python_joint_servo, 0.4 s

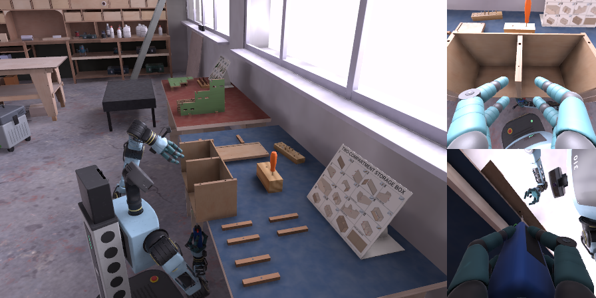R joints 23 19 -74 78 30 111 -42, 332 -67 608, 0 0 100, -95 -32 0, 15, tips 19 -15 129, 19 16 130, -19 18 130, -19 -17 130. L joints 157 7 -62 70 -73 109 -30, 267 -39 1069, 69 -27 -67, -36 -93 1, 40, tips 19 28 131, 19 -28 131, -19 -28 131, -19 28 131. Torso joints 273. Base. Camera -329 -1239 1735, 52 74 -43, 81 -58 -1
right.servo_j([0.409, 0.338, -1.284, 1.362, 0.523, 1.929, -0.741])
right.gripper.move(0.015)
right.move_thumb(0.019, -0.015, 0.129)
right.move_index(0.019, 0.016, 0.130)
right.move_middle(-0.019, 0.018, 0.130)
right.move_ring(-0.019, -0.017, 0.130)
left.servo_j([2.737, 0.130, -1.089, 1.223, -1.276, 1.908, -0.528])
left.gripper.move(0.040)
left.move_thumb(0.019, 0.028, 0.131)
left.move_index(0.019, -0.028, 0.131)
left.move_middle(-0.019, -0.028, 0.131)
left.move_ring(-0.019, 0.028, 0.131)
torso.move(0.273)
base.move(0.000, 0.000, 0.000)

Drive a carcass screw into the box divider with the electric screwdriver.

right.servo_j([0.410, 0.339, -1.283, 1.365, 0.524, 1.926, -0.741])
right.gripper.move(0.000)
right.move_thumb(0.017, 0.020, 0.106)
right.move_index(0.022, -0.035, 0.076)
right.move_middle(-0.017, -0.034, 0.073)
right.move_ring(-0.017, 0.035, 0.069)
left.servo_j([2.715, 0.138, -1.096, 1.255, -1.283, 1.889, -0.518])
